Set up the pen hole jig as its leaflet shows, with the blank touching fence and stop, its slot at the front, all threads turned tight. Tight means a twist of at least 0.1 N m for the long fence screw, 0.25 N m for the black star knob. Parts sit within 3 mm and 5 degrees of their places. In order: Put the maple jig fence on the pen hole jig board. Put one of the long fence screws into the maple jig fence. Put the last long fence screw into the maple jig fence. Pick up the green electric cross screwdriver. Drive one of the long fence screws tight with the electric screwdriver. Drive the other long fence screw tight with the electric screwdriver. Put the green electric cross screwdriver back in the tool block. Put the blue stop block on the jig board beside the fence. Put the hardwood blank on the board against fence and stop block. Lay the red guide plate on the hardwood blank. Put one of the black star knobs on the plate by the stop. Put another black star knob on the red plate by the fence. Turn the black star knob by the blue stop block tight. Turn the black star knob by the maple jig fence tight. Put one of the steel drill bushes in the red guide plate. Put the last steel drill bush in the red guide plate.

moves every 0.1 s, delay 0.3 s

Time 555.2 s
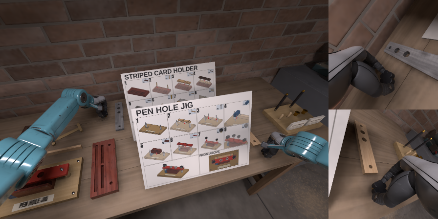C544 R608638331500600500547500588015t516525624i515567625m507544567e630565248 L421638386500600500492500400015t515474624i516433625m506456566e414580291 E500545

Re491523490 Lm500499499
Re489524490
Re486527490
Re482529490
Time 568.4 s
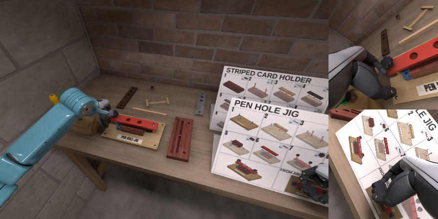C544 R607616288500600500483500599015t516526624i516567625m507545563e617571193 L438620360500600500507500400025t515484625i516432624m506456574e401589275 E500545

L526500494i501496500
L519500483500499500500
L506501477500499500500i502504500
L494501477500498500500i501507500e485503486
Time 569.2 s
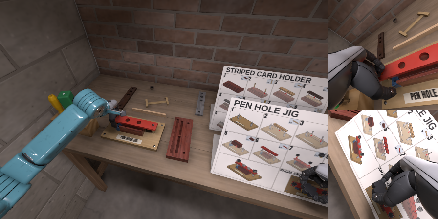C544 R607616288500600500483500599015t516526624i516567625m507545563e616571193 L447620357500600501511501401032t515484624i517418626m506456574e406590277 E500545

L496502526i497492501
L510501524500498501500i498489501
L523500515500498500500i499489501
L528500503i500494500
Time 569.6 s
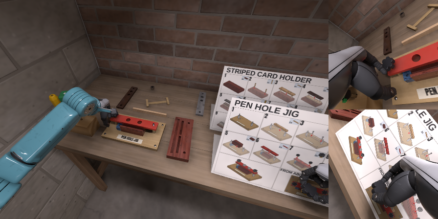C544 R607616288500600500483500599015t516526624i516567625m507545563e617571193 L438620361500600500515500401024t515484625i515432624m506456574e403589276 E500545

L523500490500499500500i501498500
L514500480501499500500i502502500
L501500477i502506500
L488501479500498500500i501509500
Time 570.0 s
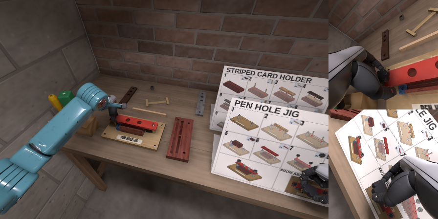C544 R607616288500600500483500599015t516526624i516567625m507545563e616571193 L446621365500600500517500401032t515484625i513416625m506456574e410588281 E500545

L477501489i499510499
L470501500499497501500i499508499
L475501514499497501500i498500500
L487502523499497500500i497495501
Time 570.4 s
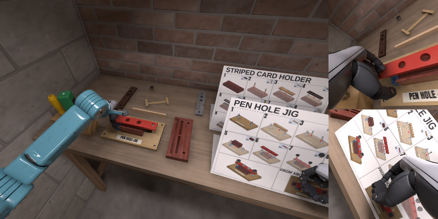C544 R607616288500600500483500599015t516526624i516567625m507545563e616571193 L446621357501600501518501402030t515484624i518422626m506456574e407591277 E500545

L503502526i497491501
L514501523500499500500i498489501
L515500514i500491500
hold
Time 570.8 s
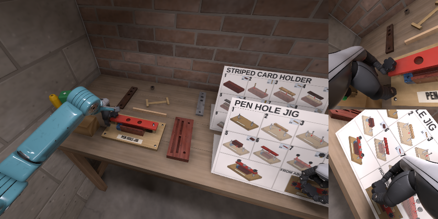C544 R607616288500600500483500599015t516526624i516567625m507545563e617571193 L438621362500600500522500402025t515484625i515431624m506456574e405590277 E500545

Li501499500
Li501501500
Li501502501
L499500502500492500500t500498500i501501500
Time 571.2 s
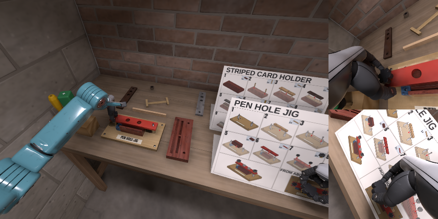C544 R607616288500600500483500599015t516526624i516567625m507545563e616571193 L443621367500600500522500402031t515484625i514419625m506456574e410589282 E500545

L499500503500479500500t501488498i502511499m500500499
L499500505500469500500t501477495i502522496m500500497e524499513
L499500506500465500500t503465489i504534490e528496515
L499499504501473500500t504465485i505536486m500500497
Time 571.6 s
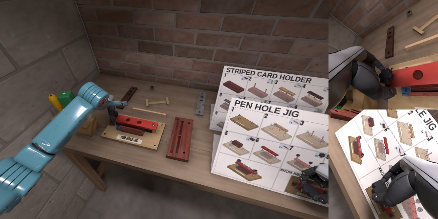C544 R607616288500600500483500599015t516526624i516567625m507545563e617571193 L442621367500600500530500405029t515483624i515420625m506456574e411589282 E500545

L499499502501486501500t505464485i504532487m500500497
Lt508459482i506534485m500500497
Lm500500497
Lm500500497
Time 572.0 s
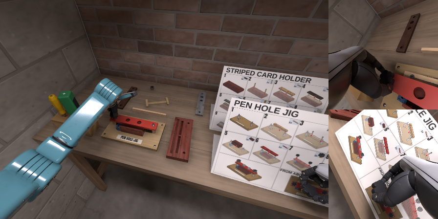C544 R607616288500600500483500599015t516526624i516567625m507545563e616571193 L442621369501600500566500425014t513473623i515433624m506456570e421588287 E500545

Lt509459481m500500497
hold
Lm500500497
hold
